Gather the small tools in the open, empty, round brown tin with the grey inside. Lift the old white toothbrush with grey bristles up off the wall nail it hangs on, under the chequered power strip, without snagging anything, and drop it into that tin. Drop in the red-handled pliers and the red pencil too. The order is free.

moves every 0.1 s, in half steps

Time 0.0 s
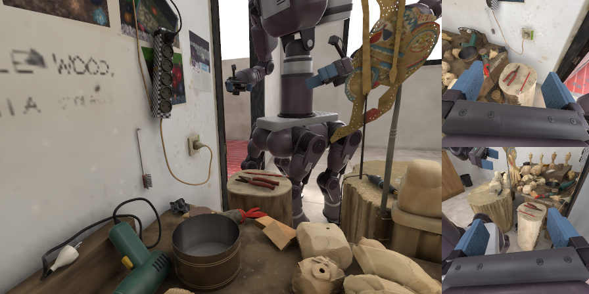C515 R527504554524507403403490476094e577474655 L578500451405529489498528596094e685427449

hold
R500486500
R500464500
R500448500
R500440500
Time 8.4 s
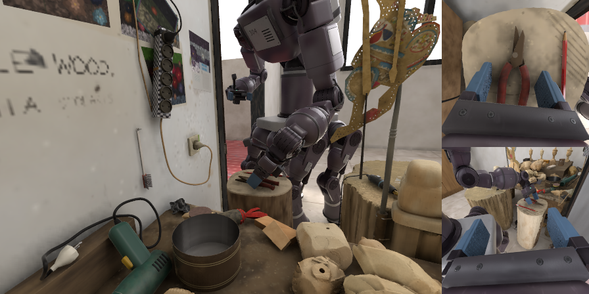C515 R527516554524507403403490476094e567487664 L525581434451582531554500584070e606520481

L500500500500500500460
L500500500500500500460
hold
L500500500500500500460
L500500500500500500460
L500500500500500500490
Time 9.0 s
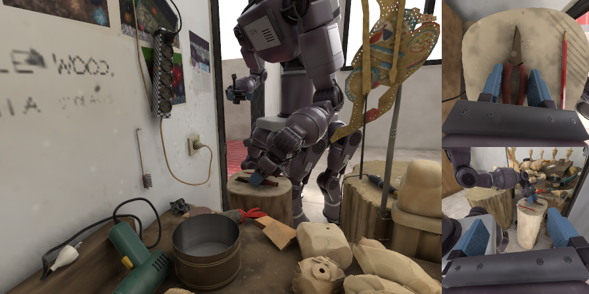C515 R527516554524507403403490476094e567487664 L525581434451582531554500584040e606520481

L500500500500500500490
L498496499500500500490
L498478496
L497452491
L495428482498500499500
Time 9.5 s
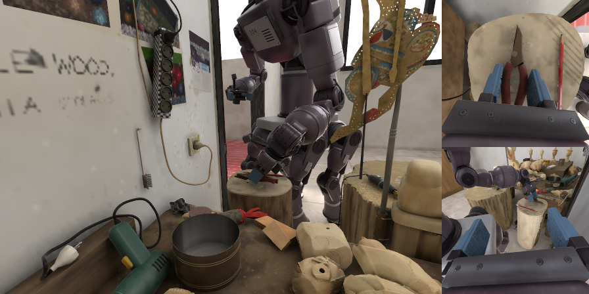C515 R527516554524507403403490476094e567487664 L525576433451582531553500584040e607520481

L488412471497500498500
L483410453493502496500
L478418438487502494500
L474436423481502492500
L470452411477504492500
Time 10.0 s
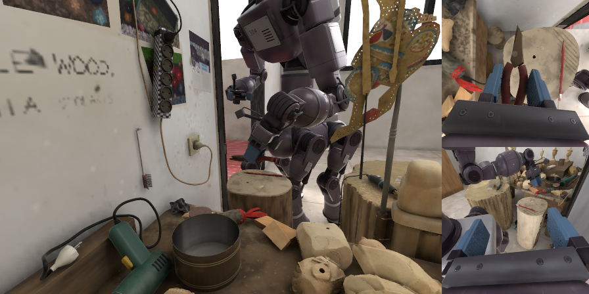C515 R527515554524507403403490476094e568487664 L520555419455587523555506584040e605519469

L466472402473504490500
L466484399472502489500
L464490398470502487500
L465490396470504487500
L465492396470504487500
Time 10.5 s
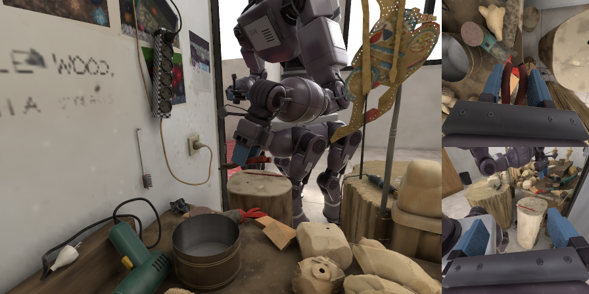C515 R527516554524507403403490476094e568487664 L510550392465594500559522578040e593515448

L465494396472504489500
L465496396472504489500
L465498396474502488500
L464502398476502489500
L465504403477504492500
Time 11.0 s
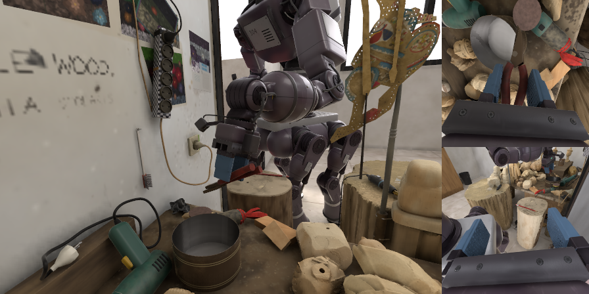C515 R527515554524507403403490476094e568487664 L500549363475594477564534569040e578507431

L470506414479502491500
L475506429483502493500
L481506449489502495500
L489504466492502497500
L494502484
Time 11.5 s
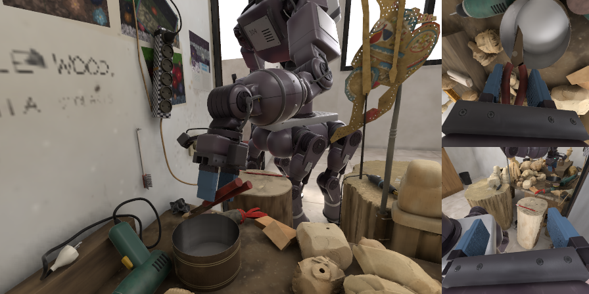C515 R527516554524507403403490476094e568487664 L494550345479592465567539563040e565499423

hold
hold
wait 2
L497522498
L492544495
L488560500
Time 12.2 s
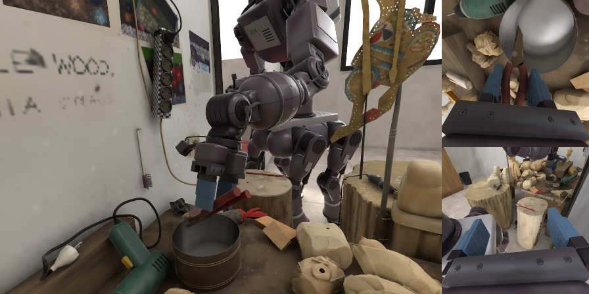C515 R527516554524507403403490476094e567487664 L493555344479591465567539563040e562499423

L487564506
L490566508
L488562507
L491548506
L495532504
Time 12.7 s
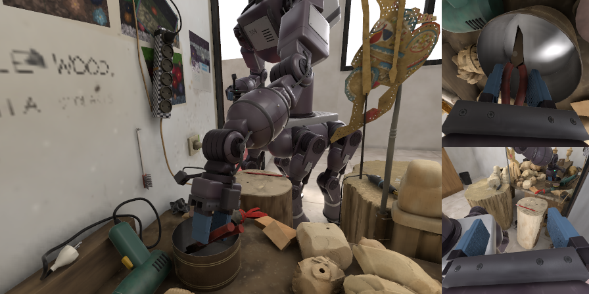C515 R527516554524507403403490476094e567487664 L490572346479591465567539563040e551495424

L499516502
hold
hold
hold
L500500500500500500516
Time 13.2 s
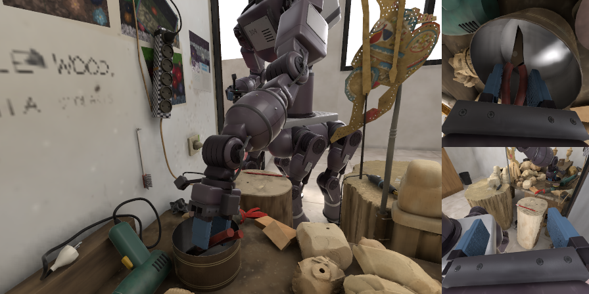C515 R527516554524507403403490476094e568487664 L490574346479591465567539563040e549494423

hold
hold
hold
hold
hold
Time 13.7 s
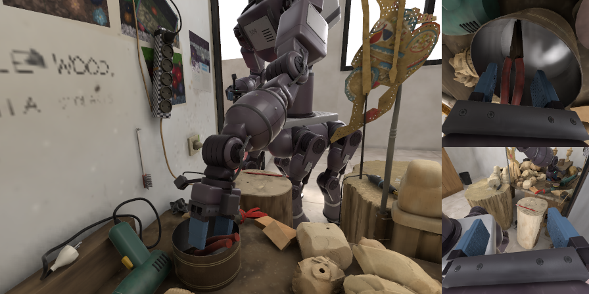C515 R527516554524507403403490476094e567487664 L490574346479591465567540563056e549494423

hold
hold
L500476500
L501450503
L506428509500498500500
L510418518502498501500
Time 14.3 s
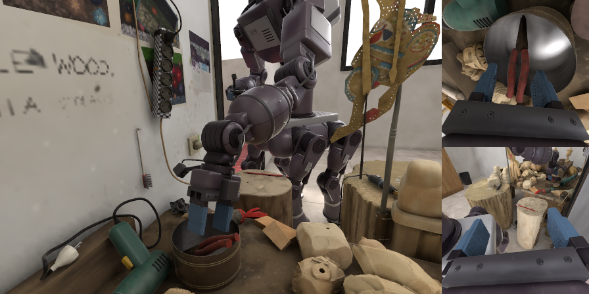C515 R527515554524507403403490476094e567487664 L490566346479591465567540563056e557499425

L520424542508498503500e575532513
L533440567513496506500e583536526
L541466587516494508500
L545486596519492510500
L549500601522492510500
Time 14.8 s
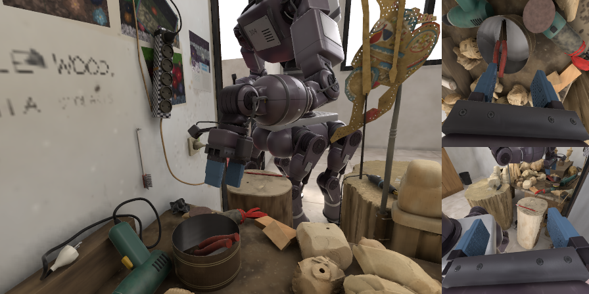C515 R527516554524507403403490476094e567487664 L499551366475593474562536570056e578509434

L547502600521492511500
L546502602521492511500
L546504602522492510500
L546504602522492510500e559522570
L545504603524490511500
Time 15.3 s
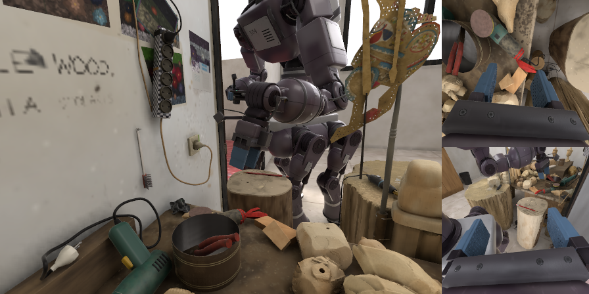C515 R527516554524507403403490476094e567487664 L511551390468594489554528580056e595517452

L546506602524490511500
L544506601523492513500
L544512601523492513500
L544518601522492510500
L543526598521492509500
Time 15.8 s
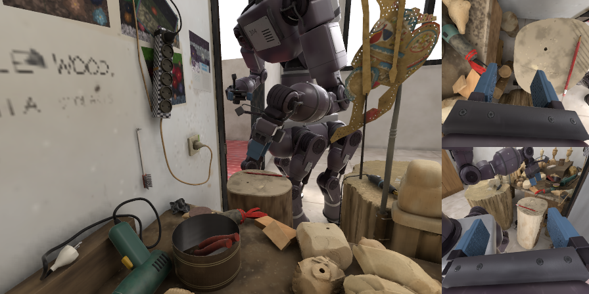C515 R527515554524507403403490476094e567487664 L523553418458591506545515588056e609519476

L542534592518494509500
L540542588516494508500
L540550586514494507500
L534550575513496506500
L529544562511496505500e533480541
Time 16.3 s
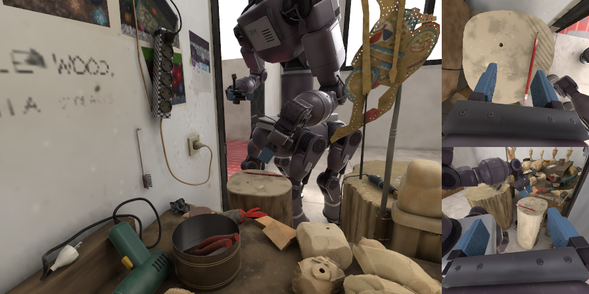C515 R527516554524507403403490476094e567487664 L536565444451585518538503592056e618515499

L520532546507498504500e540480512
L516522530505498503500e531484504
L509512515
L503504507
hold
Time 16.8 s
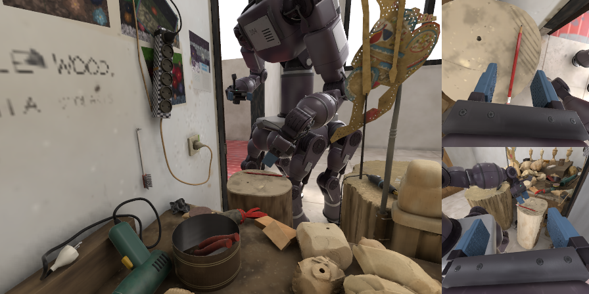C515 R527516554524507403403490476094e568487664 L539571451448583520537500593056e624512501

hold
L490514505500502500478
L480530508500504500500
L481540507
L490542505
